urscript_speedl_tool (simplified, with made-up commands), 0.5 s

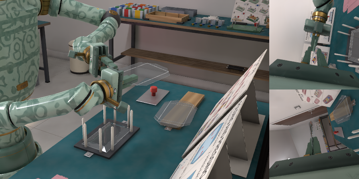R 3 372 923, 66 0 75, -7 100 5, 0. L -64 364 969, 57 11 -81, -8 99 7, 20. Base. Camera 583, 1 41 91, 100 -2 0

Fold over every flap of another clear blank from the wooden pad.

right: speedl(in_tool([0.000, 0.000, 0.000, 0.00, 0.00, 0.00]), a=5)
right: rq_move(254)
left: speedl(in_tool([-0.151, 0.060, -0.057, 0.06, -0.39, 0.00]), a=5)
left: rq_move(209)
set_base([0.000, 0.000, 0.000])
